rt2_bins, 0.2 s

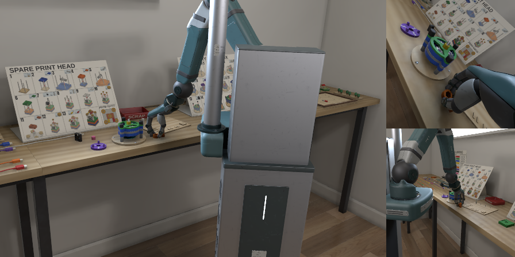R 277 381 15, 0 0 -100, 52 85 0, 19, tips 16 32 123, 23 66 125, 6 65 124. Base. Camera -1191 221 558, 94 1 -33, 2 -100 4

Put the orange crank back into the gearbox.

0 128 128 132 128 128 128 245 128 128 128 128 127 128 128 127 128 128 128 128
